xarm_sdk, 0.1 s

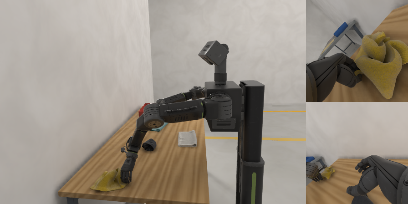R 528 -225 196, -8 85 -53, 100 10 0, 51, tips 13 7 104, 18 71 106, 3 71 105, -11 71 103, -23 70 93. L 557 214 12, 2 9 -100, -19 -98 -9, 5, tips 14 -35 101, 17 -51 104, 3 -54 104, -10 -52 102, -23 -54 92. Base. Camera 182 1235 676, 19 -96 -22, -98 -18 -6
right.set_servo_cartesian([527.7, -225.1, 196.1, -180.0, -58.1, 95.4])
right.set_gripper_position(538)
right.move_thumb(12.5, 7.5, 104.3)
right.move_index(17.7, 70.8, 105.6)
right.move_middle(3.1, 71.3, 105.3)
right.move_ring(-10.7, 71.4, 102.6)
right.move_little(-22.8, 70.4, 93.0)
left.set_servo_cartesian([557.1, 213.8, 12.2, -175.0, -0.2, -11.3])
left.set_gripper_position(49)
left.move_thumb(14.1, -34.9, 101.1)
left.move_index(17.4, -50.8, 103.6)
left.move_middle(3.4, -53.7, 103.9)
left.move_ring(-10.1, -52.2, 102.1)
left.move_little(-22.6, -53.9, 92.0)
base.move(0.0, 0.0, 0.0)

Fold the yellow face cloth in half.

right.set_servo_cartesian([527.9, -225.1, 196.0, -180.0, -58.1, 95.4])
right.set_gripper_position(534)
right.move_thumb(12.4, 7.4, 104.4)
right.move_index(17.8, 70.6, 105.6)
right.move_middle(3.1, 71.7, 105.2)
right.move_ring(-10.8, 71.2, 102.6)
right.move_little(-23.2, 73.8, 91.6)
left.set_servo_cartesian([557.4, 215.5, 11.2, -175.0, -0.1, -11.3])
left.set_gripper_position(0)
left.move_thumb(13.9, -37.3, 100.2)
left.move_index(17.4, -47.9, 102.9)
left.move_middle(3.4, -50.7, 103.9)
left.move_ring(-10.1, -49.6, 102.1)
left.move_little(-22.6, -51.8, 92.0)
base.move(-0.1, -0.2, 0.0)
